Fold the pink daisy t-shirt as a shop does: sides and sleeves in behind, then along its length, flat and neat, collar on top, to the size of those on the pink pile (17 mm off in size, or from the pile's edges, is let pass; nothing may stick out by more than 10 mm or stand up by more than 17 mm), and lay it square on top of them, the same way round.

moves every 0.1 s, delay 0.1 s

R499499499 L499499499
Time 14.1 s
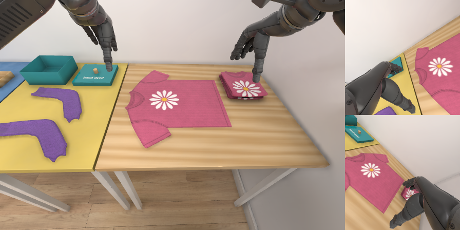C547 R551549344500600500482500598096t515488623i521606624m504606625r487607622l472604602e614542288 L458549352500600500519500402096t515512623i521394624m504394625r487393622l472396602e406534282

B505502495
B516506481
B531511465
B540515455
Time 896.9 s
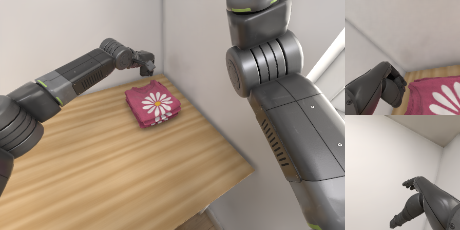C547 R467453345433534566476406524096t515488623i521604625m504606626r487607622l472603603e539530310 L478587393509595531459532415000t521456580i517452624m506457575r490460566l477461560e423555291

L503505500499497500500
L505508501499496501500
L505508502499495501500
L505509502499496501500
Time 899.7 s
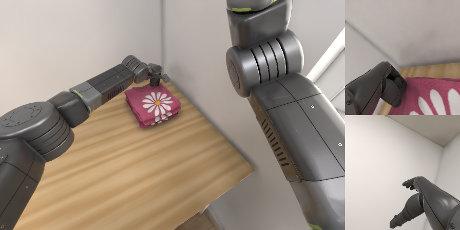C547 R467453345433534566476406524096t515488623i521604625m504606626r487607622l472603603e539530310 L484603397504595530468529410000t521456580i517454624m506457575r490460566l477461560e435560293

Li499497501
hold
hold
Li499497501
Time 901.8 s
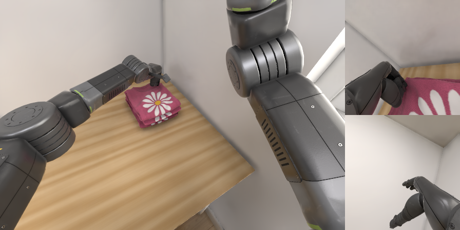C547 R467453345433534566476406524096t515488623i521604625m504606626r487607622l472603603e539530310 L484603398504595530468529410000t521456580i518457622m506457575r490460566l477461560e436560293

L500491499i501504498
L500489499i500501500
L500488499i499494503
L500487498i498492504
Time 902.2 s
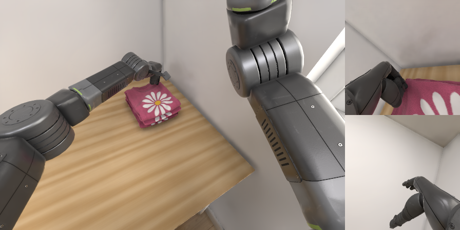C547 R467453345433534566476406524096t515488623i521604625m504606626r487607622l472603603e539530310 L485600398504595529468529410000t521456580i519460621m506457575r490460566l477461560e436559293

L501486498i499493503
L502484498
L505483497499500500500
L507482497
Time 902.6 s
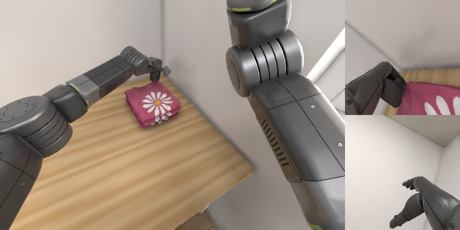C547 R467453345433534566476406524096t515488623i521604625m504606626r487607622l472603603e539530310 L485595398504596529468529410000t521456580i517452625m506457575r490460566l477461560e436557293

L509483497498501499500
L509484497498501499500
L509486496498500499500
L507488496498500500500
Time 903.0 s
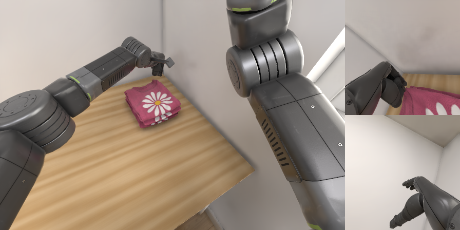C547 R467453345433534566476406524096t515488623i521604625m504606626r487607622l472603603e539530310 L488589397505596527467527409000t521456580i517452625m506457575r490460566l477461560e438553294

L504494497
hold
L500499499
hold
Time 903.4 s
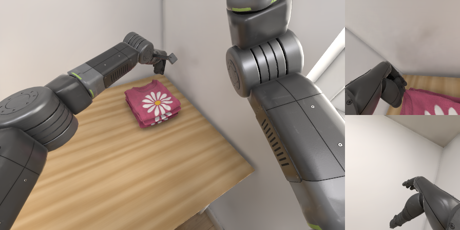C547 R467453345433534566476406524096t515488623i521604625m504606626r487607622l472603603e539530310 L490587396505597525467525409000t521456580i517452625m506457575r490460566l477461560e440552294

hold
L497497494500501499500
L495497489501503500500e481498498
L491497484501504500500
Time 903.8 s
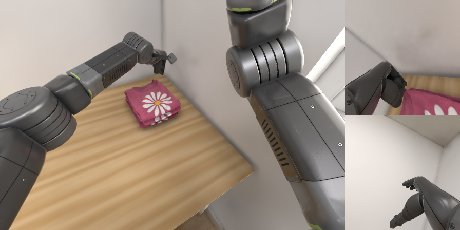C547 R467453345433534566476406524096t515488623i521604625m504606626r487607622l472603603e539530310 L489587395506597525467526409000t521456580i517452625m506457575r490460566l477461560e439552294

L490497481501505500500
L488496479500506500500
L488496478500506500500
L488495478500506500500
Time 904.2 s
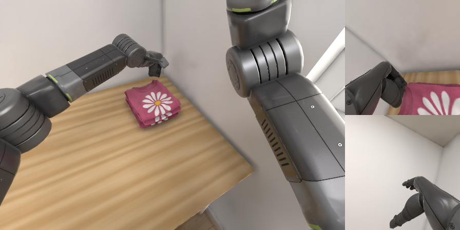C547 R467453345433534566476406524096t515488623i521604625m504606626r487607622l472603603e539530310 L486586389507596526461527412000t521456580i517452625m506457575r490460566l477461560e427552292

L489496478501506500500
L489496479501507500500
L490497481500506500500
L491497483500505500500
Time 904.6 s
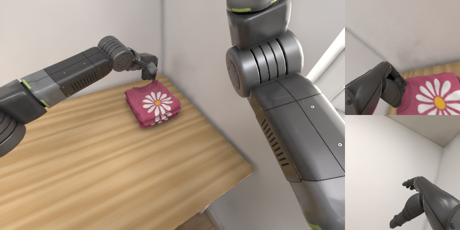C547 R467453345433534566476406524096t515488623i521604625m504606626r487607622l472603603e539530310 L481585381509596527453528416000t521456580i517452625m506457575r490460566l477461560e416552288

L493497486500504500500
L496498491
hold
hold
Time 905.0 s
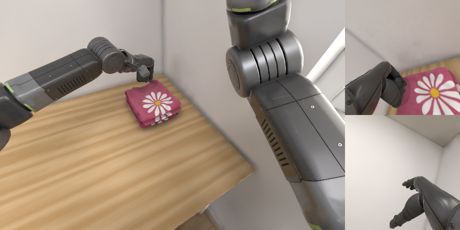C547 R467453345433534566476406524096t515488623i521604625m504606626r487607622l472603603e539530310 L479584377510596526450528418000t521456580i517452625m506457575r490460566l477461560e410553286

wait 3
L501498500
hold
hold
L500499499
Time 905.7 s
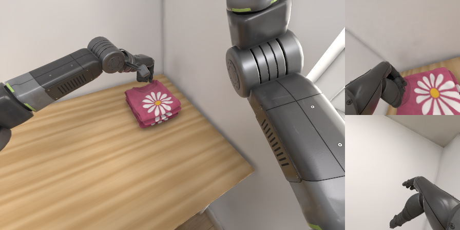C547 R467453345433534566476406524096t515488623i521604625m504606626r487607622l472603603e539530310 L479584377510596526450528418000t521456580i517452625m506457575r490460566l477461560e410553286

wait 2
L498502495501499500500
L495505490501498500500
L493508486501498500500
L492508484501497500500e485503492
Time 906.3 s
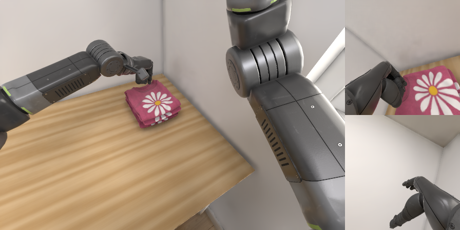C547 R467453345433534566476406524096t515488623i521604625m504606626r487607622l472603603e539530310 L478586375510596527451529418000t521456580i517452625m506457575r490460566l477461560e408554285

L492510484502497500500e485504491
L492511484502497500500
L493512485501498500500
L493513487501498500500
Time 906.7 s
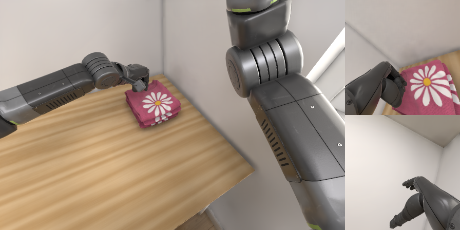C547 R467454345433534566476406524096t515488623i521604625m504606626r487607622l472603603e539530310 L474590369509595530454531416000t521456580i517452625m506457575r490460566l477461560e402556281

L494513490
L496513492500499500500
L497513495
L498513496
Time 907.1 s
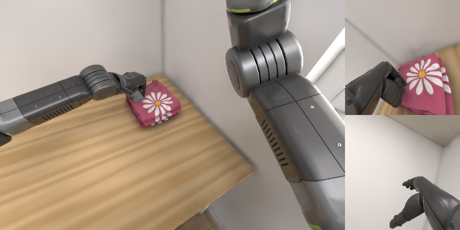C547 R467454345433534566476406524096t515488623i521604625m504606626r487607622l472603603e539530310 L472595366508595531456531416000t521456580i517452625m506457575r490460566l477461560e398559278

L499512497
L500509497
L500509498
L500507498
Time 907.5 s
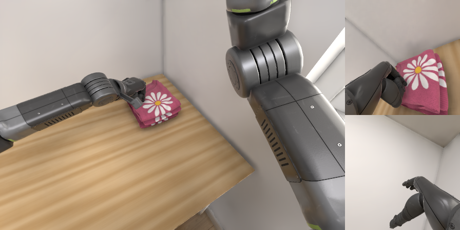C547 R467454345433534566476406524096t515488623i521604625m504606626r487607622l472603603e539530310 L472600365508595530456531416000t521456580i517452625m506457575r490460566l477461560e398562277

L500506499
L501504498
L501503499
L501502499
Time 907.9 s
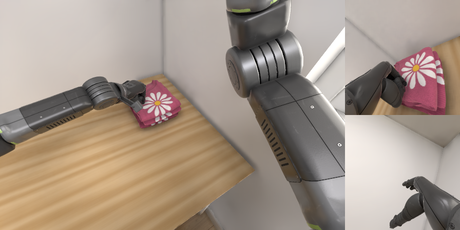C547 R467454345433534566476406524096t515488623i521604625m504606626r487607622l472603603e539530310 L471603365508595530456531416000t521456580i517452625m506457575r490460566l477461560e398564277

hold
hold
hold
Li499501500
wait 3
L500497499
L500495499
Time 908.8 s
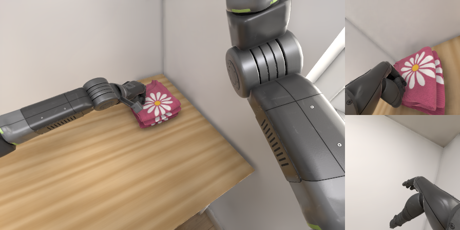C547 R467454345433534566476406524096t515488623i521604625m504606626r487607622l472603603e539530310 L471603365508595530456531416000t521456580i517452624m506457575r490460566l477461560e398564277

L501492499
L501491499
L501489499
L501488499e500491502
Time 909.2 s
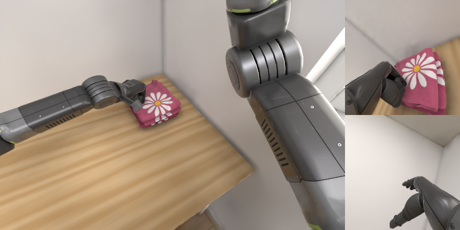C547 R467454345433534566476406524096t515488623i521604625m504606626r487607622l472603603e539530310 L471601365508595530456531416000t521456580i517452624m506457575r490460566l477461560e398563277

L501486500
L501485501
L502484503
L503482506500501500500
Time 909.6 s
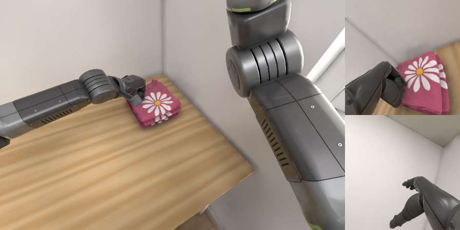C547 R467453345433534566476406524096t515488623i521604625m504606626r487607622l472603603e539530310 L472597365508595530456531416000t521456580i517452624m506457575r490460566l477461560e397560278

L505482509499502500500
L507482512499503501500
L508483515499503501500
L508484515499503500500
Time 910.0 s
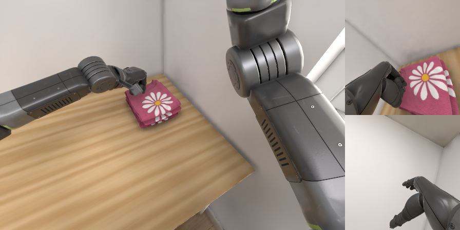C547 R467453345433534566476406524096t515488623i521604625m504606626r487607622l472603603e539530310 L473590368509595529454530416000t521456580i517452624m506457575r490460566l477461560e400556280

L507486514498503500500
L506488512498503500500
L504492507
hold
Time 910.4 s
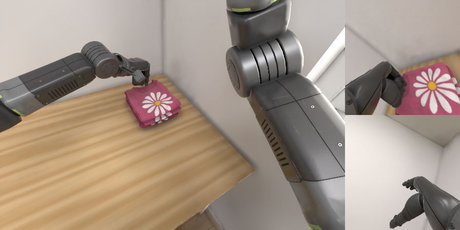C547 R467453345433534566476406524096t515488623i521604625m504606626r487607622l472603603e539530310 L476585374510596526450527418000t521456580i517452624m506457575r490460566l477461560e406553284

hold
hold
L505500503
L511501508500499501500
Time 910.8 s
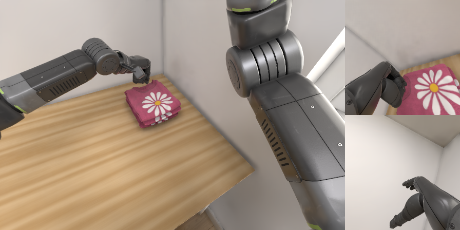C547 R467453345433534566476406524096t515488623i521604625m504606626r487607622l472603603e539530310 L476585375510596526450527418000t521456580i517452624m506457575r490460566l477461560e407553284

L517501511499499501500
L518501512499499502500
L518502512499499502500
L518503513499499502500e528496511
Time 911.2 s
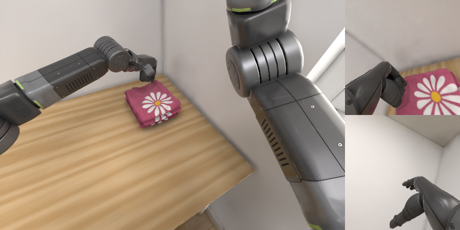C547 R467453345433534566476406524096t515488623i521604625m504606626r487607622l472603603e539530310 L482586380508597525450525417000t521456580i517452624m506457575r490460566l477461560e414552287

L519504514498498501500
L519504514499498501500
L519505513499498502500
L517506512499499502500
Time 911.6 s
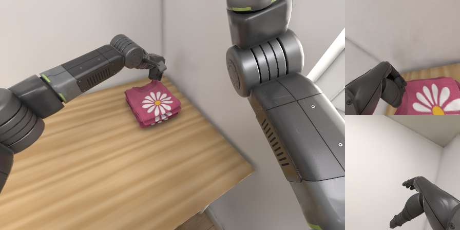C547 R467453345433534566476406524096t515488623i521604625m504606626r487607622l472603603e539530310 L489587385506597523452523415000t521456580i517452624m506457575r490460566l477461560e425551291

L516507510498499502500
L514507509
L512508508499499501500
L510510507499498501500
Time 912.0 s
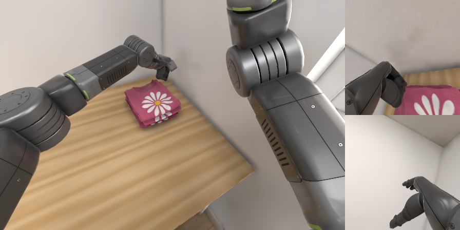C547 R467453345433534566476406524096t515488623i521604625m504606626r487607622l472603603e539530310 L495591389503598520452520414000t521456580i517452624m506457575r490460566l477461560e436552293

L508513505499498501500
L508514504499499501500
L506514503499499501500
L505513502499499501500
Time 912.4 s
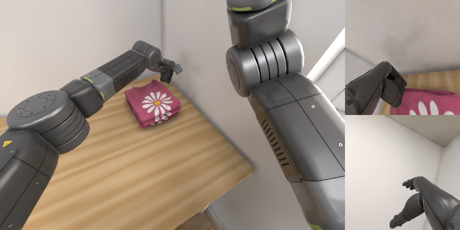C547 R467453345433534566476406524096t515488623i521604625m504606626r487607622l472603603e539530310 L498596392502598519453517413000t521456580i517452624m506457575r490460566l477461560e445554294

L502512501
L500511499
L498510498
L498509497
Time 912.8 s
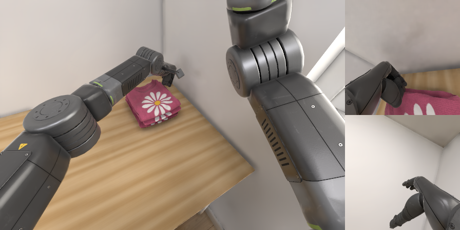C547 R467453345433534566476406524096t515488623i521604625m504606626r487607622l472603603e539530310 L499601393501598518454516413000t521456580i517452624m506457575r490460566l477461560e450556294

L497507497
L496504497
L496501496
L496500496
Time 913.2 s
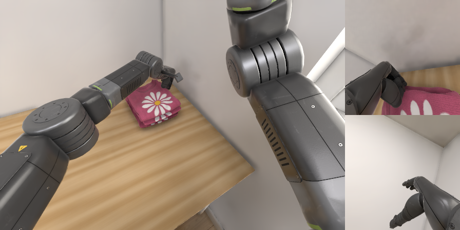C547 R467453345433534566476406524096t515488623i521604625m504606626r487607622l472603603e539530310 L498604392501598518454516413000t521456580i517452624m506457575r490460566l477461560e449558294

L496499495
L495499496
L495499496
L496499496
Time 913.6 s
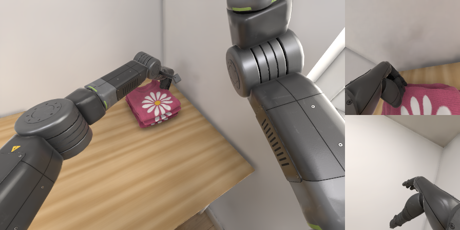C547 R467453345433534566476406524096t515488623i521604625m504606626r487607622l472603603e539530310 L496604391501598518454516413000t521456580i517452624m506457575r490460566l477461560e445558294

L497499496
L497499496
L498499496
L497499496
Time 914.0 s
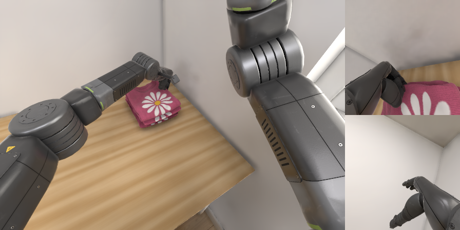C547 R467453345433534566476406524096t515488623i521604625m504606626r487607622l472603603e539530310 L495605390501598518454516413000t521456580i517452624m506457575r490460566l477461560e443559294

hold
L497498497
hold
Li500499500
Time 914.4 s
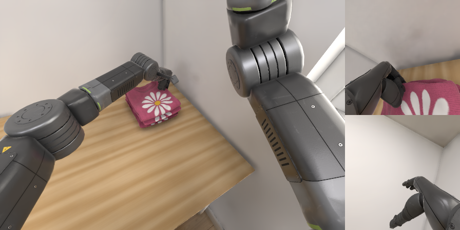C547 R467453345433534566476406524096t515488623i521604625m504606626r487607622l472603603e539530310 L494604390501598518454516413000t521456580i517452624m506457575r490460566l477461560e441559293

L500499499
hold
hold
Li500501500
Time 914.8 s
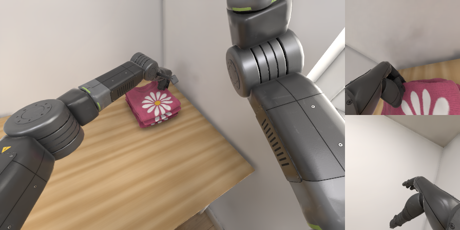C547 R467453345433534566476406524096t515488623i521604625m504606626r487607622l472603603e539530310 L494604390501598518454516413000t521456580i517452624m506457575r490460566l477461560e441559293

L501498499
L502498499499500500500
L503497500
L503497500
L503497501
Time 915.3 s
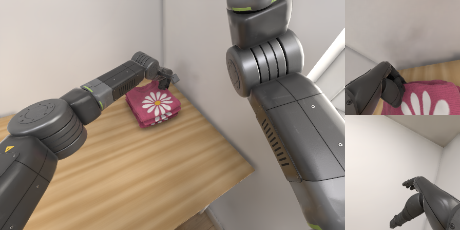C547 R467453345433534566476406524096t515488623i521604625m504606626r487607622l472603603e539530310 L495604390501599517454515412000t521456580i517453624m506457575r490460566l477461560e443558294

L505498501
L506498502
L507497502
L508496502
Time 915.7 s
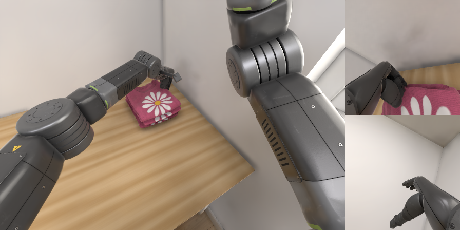C547 R467453345433534566476406524096t515488623i521604625m504606626r487607622l472603603e539530310 L497604391501599517454515413000t521456580i517453624m506457575r490460566l477461560e446558294

L508495501499501500500
L508494498498502501500
L509491495496504503500
L510489492495505503500
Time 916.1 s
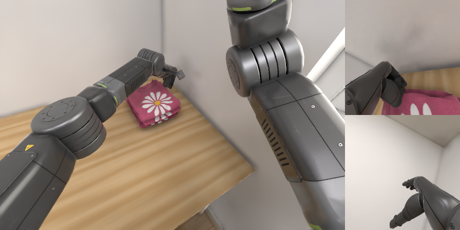C547 R467453345433534566476406524096t515488623i521604625m504606626r487607622l472603603e539530310 L500602392500599515452513413000t521456580i517453624m506457575r490460566l477461560e453557293

L510488489495505503500
L507490487
L505491487
L501493487
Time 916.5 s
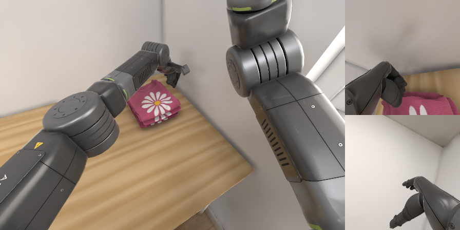C547 R467453345433534566476406524096t515488623i521604625m504606626r487607622l472603603e539530310 L504599389498600510447507415000t521456580i517453624m506457575r490460566l477461560e461553293

L502494488e480497502
L502495489
L501496492
hold
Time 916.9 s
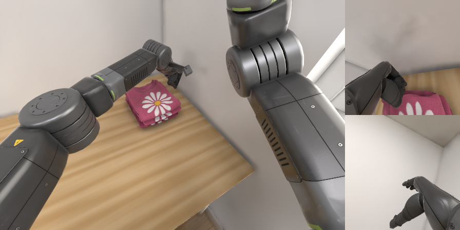C547 R467453345433534566476406524096t515488623i521604625m504606626r487607622l472603603e539530310 L505597385498599510448507415000t521456580i517453624m506457575r490460566l477461560e451552294

hold
hold
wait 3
L499499497
hold
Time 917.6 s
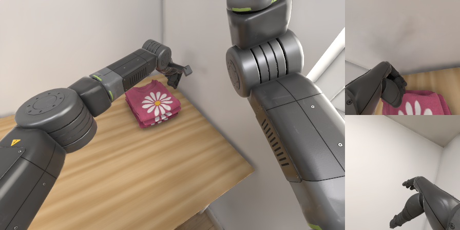C547 R467453345433534566476406524096t515488623i521604625m504606626r487607622l472603603e539530310 L505597384498600510448507415000t521456580i517453624m506457575r490460566l477461560e450552294

hold
hold
hold
L500500498
L500501497
